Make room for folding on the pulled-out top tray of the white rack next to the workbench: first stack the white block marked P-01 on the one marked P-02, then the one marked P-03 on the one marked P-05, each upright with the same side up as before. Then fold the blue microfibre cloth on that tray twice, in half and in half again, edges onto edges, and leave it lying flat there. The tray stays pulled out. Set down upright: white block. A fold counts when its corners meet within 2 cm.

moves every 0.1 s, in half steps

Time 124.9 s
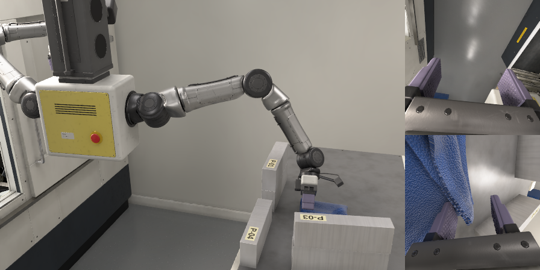C521 R582696559484577438481436426056e544596610 L340603722500600500597500475094e273562676

R522496487
R523498491
R525498491
R527498491
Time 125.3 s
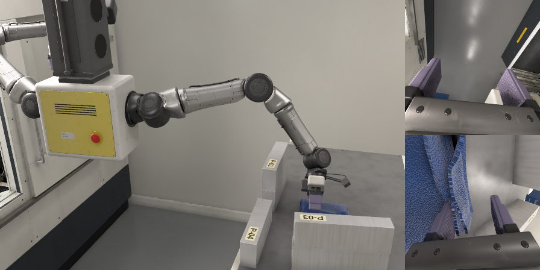C521 R588696557484577438481436426056e544599607 L340603722500600500597500475094e273562676

R527500491
R525500493
R525498493
R523498493
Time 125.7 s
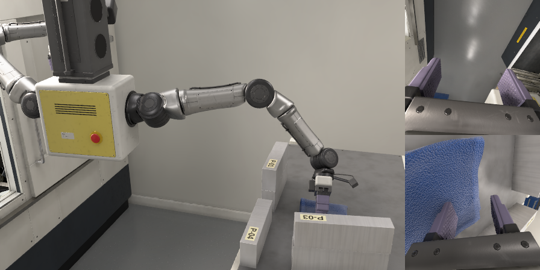C521 R594695556484576438481436426056e545603603 L340603722500600500597500475094e273562676

R515500494
hold
R500500500
hold
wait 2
